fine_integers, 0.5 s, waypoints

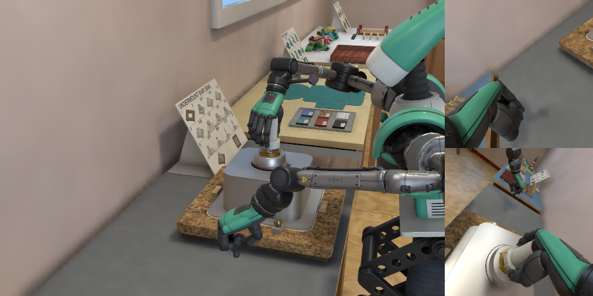R 446 -28 1011, -1 -1 -100, 26 97 -1, 48, tips 14 16 124, 21 79 125, 3 79 125, -13 75 122, -27 77 109. L 421 414 904, 1 0 -100, -100 -9 -1, 0, tips 22 -44 81, 17 -48 125, 6 -43 75, -10 -40 66, -22 -38 60. Base. Camera 167 1330 1513, 28 -89 -36, -95 -30 0
44576,-2834,101121,-4089,-31077,128,4846,1444,1570,12443,2093,7932,12530,340,7900,12504,-1278,7527,12172,-2748,7736,10870,42095,41406,90370,-23144,21174,-99,0,2152,-4367,8054,1731,-4784,12454,580,-4328,7450,-995,-4049,6626,-2218,-3838,5974,0,0,0

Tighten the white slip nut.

44652,-2389,101079,-18879,-25048,54,3590,1863,2092,12418,2098,7560,12531,362,7554,12538,-1278,7307,12171,-2740,7473,10872,42109,41485,90326,-23207,21228,38,0,2149,-4375,8061,1726,-4803,12460,603,-4392,7537,-1041,-4022,6627,-2271,-3834,6050,5,18,0
